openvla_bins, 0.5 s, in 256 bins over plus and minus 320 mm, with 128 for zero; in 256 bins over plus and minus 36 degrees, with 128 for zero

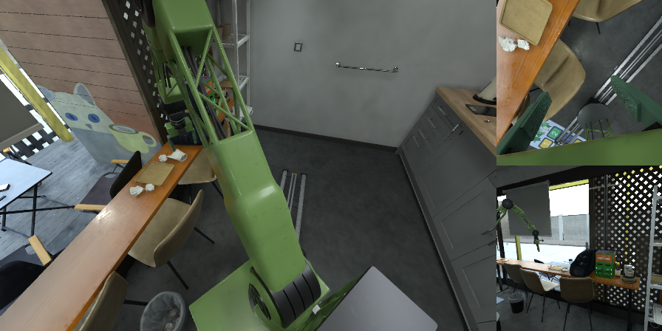R -327 -107 981, -5 64 76, 83 -39 38, 104. Base. Camera 989, 0 -71 -71

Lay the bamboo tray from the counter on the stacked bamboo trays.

107 132 161 131 123 127 255 128 128 128
